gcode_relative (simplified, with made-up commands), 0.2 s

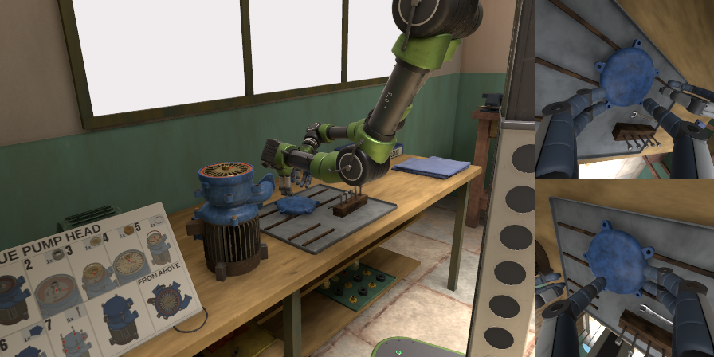R 586 -255 94, 0 45 -89, 0 -89 -45, 50, tips 0 -34 145, 12 33 147, -12 33 147. L 570 -124 124, 6 -44 -90, 15 -88 44, 50, tips 0 34 145, 12 -33 147, -12 -33 147. Base. Camera -20 1071 592, 47 -82 -31, -87 -48 -4

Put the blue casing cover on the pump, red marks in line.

T1 G91 G1 X-2.3 Y-1.7 Z1.5 A0.0 B0.0 C0.0 S49.9
T2 G91 G1 X-0.7 Y0.2 Z-12.5 A0.0 B0.0 C-0.1 S50.0
